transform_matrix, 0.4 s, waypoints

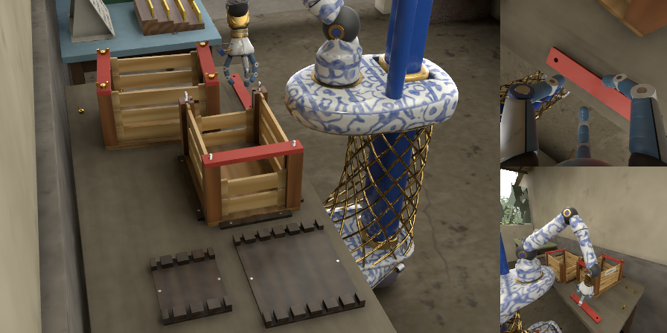R 287 -265 846, 0 31 -95, 0 -95 -31, 65, tips 0 -41 147, 35 20 146, -35 21 147. Base. Camera 805 1665 1953, -22 -77 -59, -96 27 0
matrix: 1.000 0.005 0.003 0.287 0.003 -0.949 0.314 -0.265 0.005 -0.314 -0.949 0.846; gripper: 0.065; thumb: 0.000 -0.041 0.147; index: 0.035 0.020 0.146; middle: -0.035 0.021 0.147
base: 0.000 0.000 0.000

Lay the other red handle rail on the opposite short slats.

matrix: 1.000 0.004 0.004 0.286 0.002 -0.949 0.314 -0.265 0.005 -0.314 -0.949 0.801; gripper: 0.066; thumb: 0.000 -0.040 0.147; middle: -0.036 0.021 0.147
